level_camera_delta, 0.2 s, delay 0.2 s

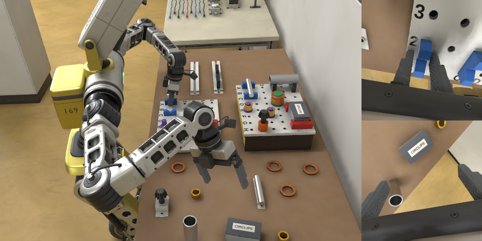R 72 752 700, 30 94 -17, 78 -34 -53, 110. L -102 944 1363, -21 98 0, -3 0 -100, 26. Base. Camera 976, -4 61 79, 100 6 0

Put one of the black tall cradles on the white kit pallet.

R500500500 L500488500500500500500 B500500500
